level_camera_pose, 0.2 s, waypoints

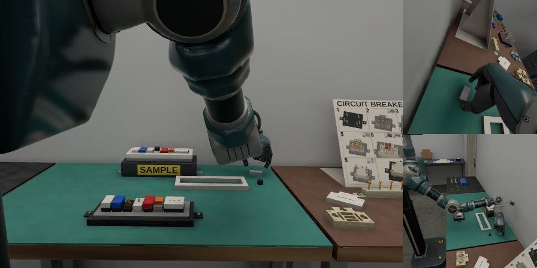R 187 271 885, 5 98 17, 97 0 -25, 33, tips 15 14 125, 15 80 126, 6 44 74, -10 40 66, -21 40 60. Base. Camera 309, 0 19 98, 100 -2 0
R547568471505598517597500475033t500500500i500500500m500500500r500500500l500500500 B500500500

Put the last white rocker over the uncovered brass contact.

R547568471505598517597500474033t501500500 B499500500
